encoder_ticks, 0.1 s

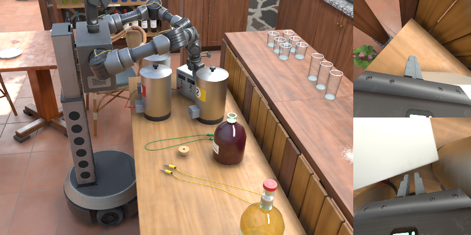R joints 111 8 -117 83 -62 19 -37, 600 -76 176, 10 9 -99, 39 -92 -5, 14. L joints 104 15 -113 80 -72 -14 -2, 692 198 162, 46 20 -86, 40 -92 0, 0. Torso joints 671. Base. Camera 59 -1901 1180, 19 81 -56, 97 -23 0
3307,2142,721,2987,1342,2267,1632,14,3227,2215,758,2955,1231,1890,2030,0,671,0,0,2048

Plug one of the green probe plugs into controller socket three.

3339,2177,744,3065,1331,2241,1680,16,3227,2213,759,2955,1230,1889,2032,0,671,0,0,2048
